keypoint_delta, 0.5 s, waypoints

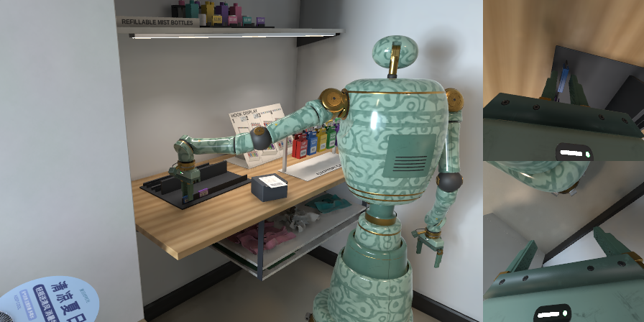R 899 1032 1567, 0 100 0, -27 0 96, 110. L -212 643 1404, 0 100 -1, -72 1 69, 24. Base. Camera 1500, 0 33 94, 100 -1 0

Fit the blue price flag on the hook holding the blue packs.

R500500500 L500500500517499484483500516 B500500500
